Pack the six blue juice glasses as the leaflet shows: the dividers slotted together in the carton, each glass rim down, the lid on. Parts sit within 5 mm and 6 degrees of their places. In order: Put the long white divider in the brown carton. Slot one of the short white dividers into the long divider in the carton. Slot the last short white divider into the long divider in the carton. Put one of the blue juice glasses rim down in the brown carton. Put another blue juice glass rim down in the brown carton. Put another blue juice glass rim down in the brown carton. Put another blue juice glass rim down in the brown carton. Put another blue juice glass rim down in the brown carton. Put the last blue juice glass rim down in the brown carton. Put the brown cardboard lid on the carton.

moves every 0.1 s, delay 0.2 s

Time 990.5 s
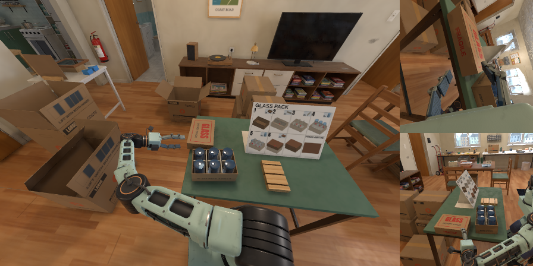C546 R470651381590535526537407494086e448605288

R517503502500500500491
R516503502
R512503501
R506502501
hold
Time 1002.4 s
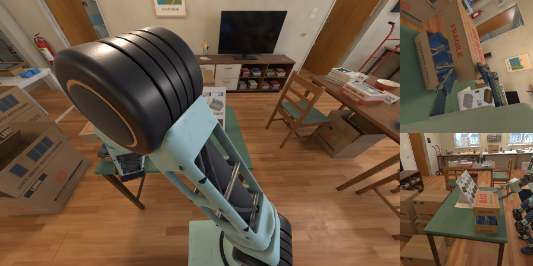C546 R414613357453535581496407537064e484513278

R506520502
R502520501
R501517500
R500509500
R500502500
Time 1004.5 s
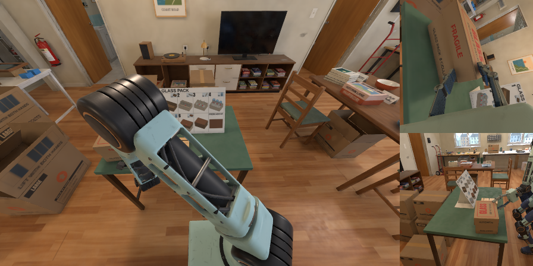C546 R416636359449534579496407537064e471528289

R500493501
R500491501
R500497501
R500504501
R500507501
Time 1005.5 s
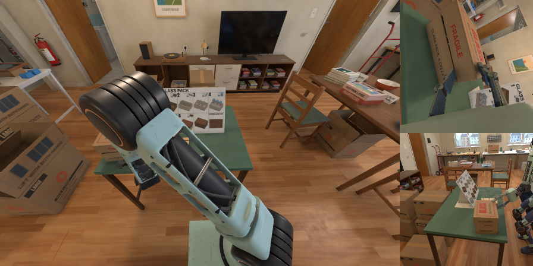C546 R417635359449534579496407537064e472527289

hold
hold
hold
hold
hold
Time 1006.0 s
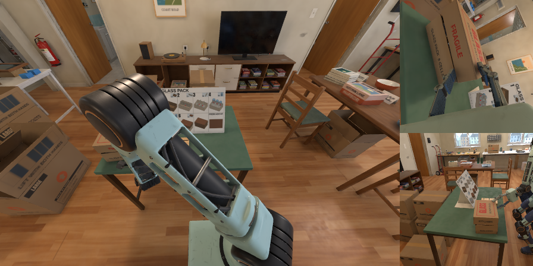C546 R416635359449532579497407536064e471528290

R500506500
R500501500
R500497499
R500495498
R500497499e499498495
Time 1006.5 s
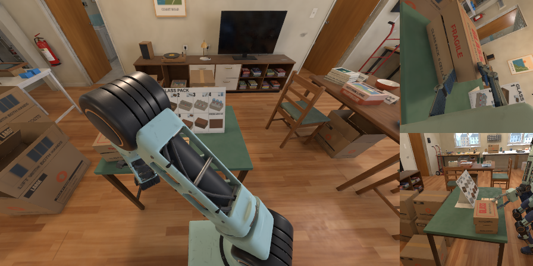C546 R417634359449534579496407537064e472526289

R500503499
R500507500
R499507500
R500507500
R500507500
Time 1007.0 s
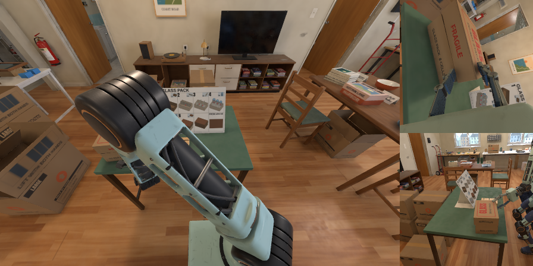C546 R417634358449535579496408538064e472526288

hold
hold
hold
R500501500
R499496500
R499492500
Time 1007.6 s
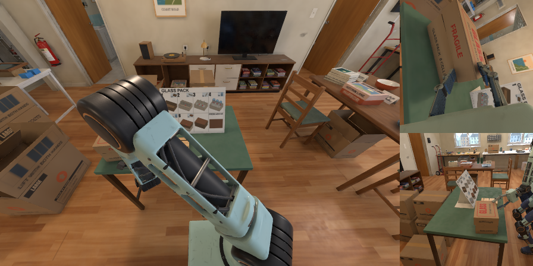C546 R417636359448533579498407537064e471528289

R499490501
R499497501
R499504501
R500507500
R500507500
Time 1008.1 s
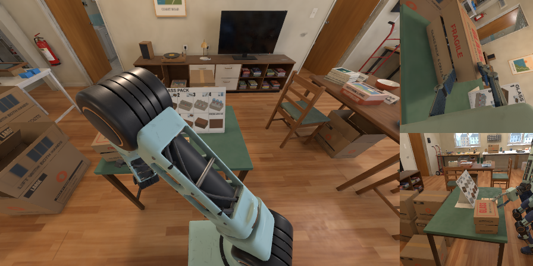C546 R416633359449535579496408538064e473525288

R500509500
R500511500
hold
hold
hold
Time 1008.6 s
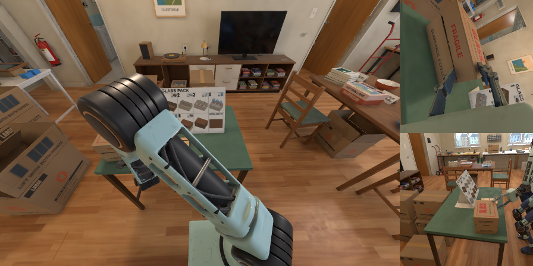C546 R416635359449533579497407536064e471527289

hold
hold
hold
R501502501
R501497501
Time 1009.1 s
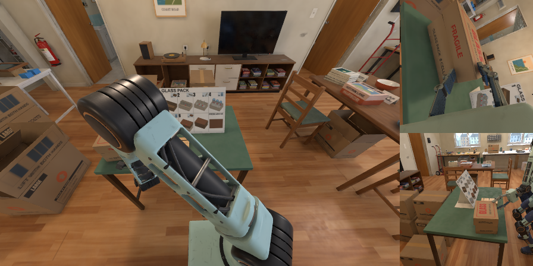C546 R416636359449533579496407537064e471528289

R501493500
R501491499
R500497499
R499504500
R499507500
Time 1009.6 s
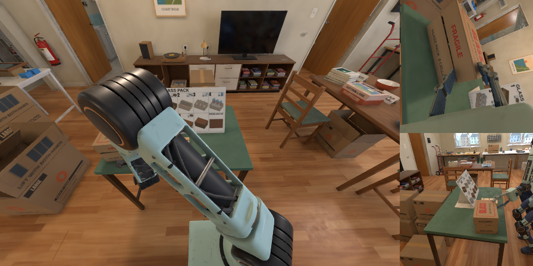C546 R417633358449535579496408538064e473525288

R500507500
R500507500
R500507500
R500507500
hold
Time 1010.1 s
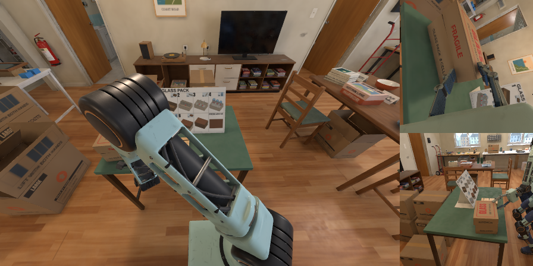C546 R416636359449533579496407537064e471528290

hold
R501501500
R501497500499499499500e504494496
R503495500500497499500e505494498
R503495500500496500500
R502497501
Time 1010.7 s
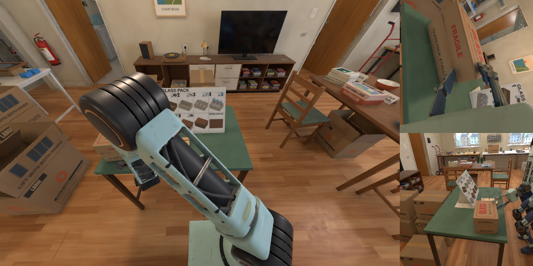C546 R417635358448534578496407537064e472527289

hold
R500500499
hold
hold
R499503500
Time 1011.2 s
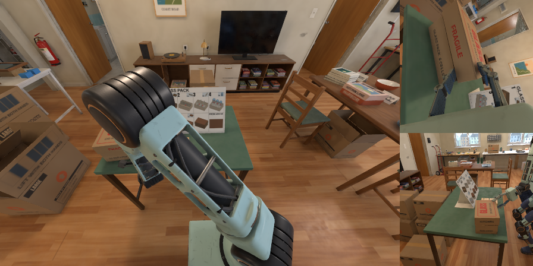C546 R418634358446534577494407537064e474525289

R499506500
R500507500
R500506500
R500503500
hold
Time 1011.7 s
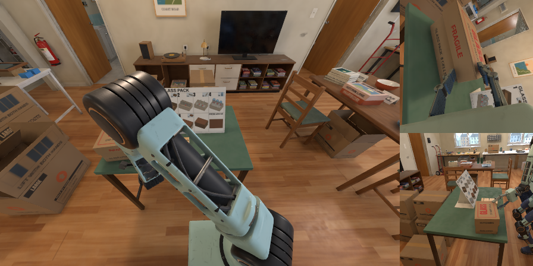C546 R418636358446534577494407537064e473527290

hold
R500504500
R500509500
R500511500
R500508500500500500514
R500504500500500500512
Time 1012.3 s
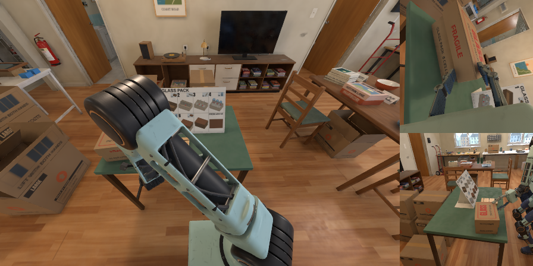C546 R417639358446534577494407537064e471529291

hold
hold
hold
hold
R504499492500500500505
R508496483500500500509
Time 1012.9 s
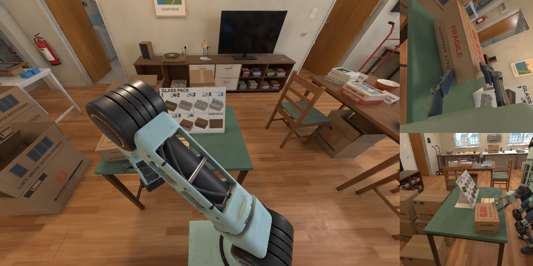C546 R417641358446534577494407537076e470531292

R509490478
R509485477e506485483
R507475479e514477479
R504467484e522471479
R502470489500500500500
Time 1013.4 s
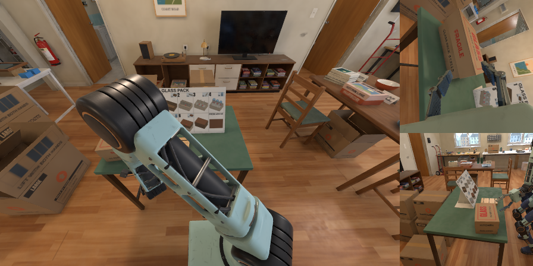C546 R421638351445534576494407537085e472526287

R500478493
R500490497
hold
hold
hold
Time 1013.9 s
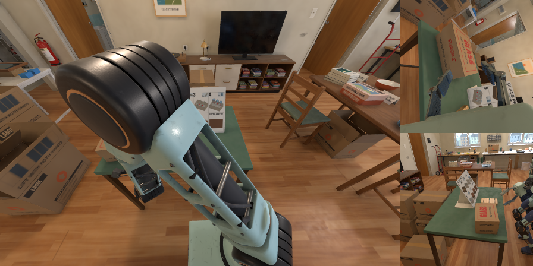C546 R422624344445534576494407537085e481515280

hold
hold
hold
hold
hold
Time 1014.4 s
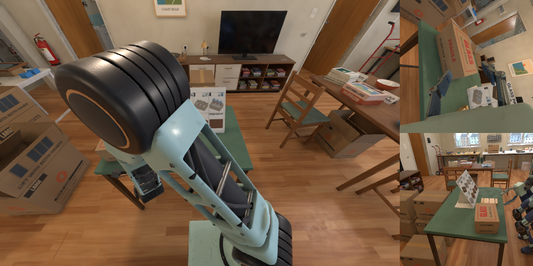C546 R422624344445534576494407537085e481516280

hold
hold
hold
hold
hold
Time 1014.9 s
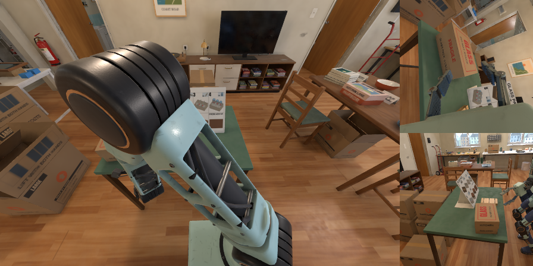C546 R422624344445534576494407537085e481516280

done
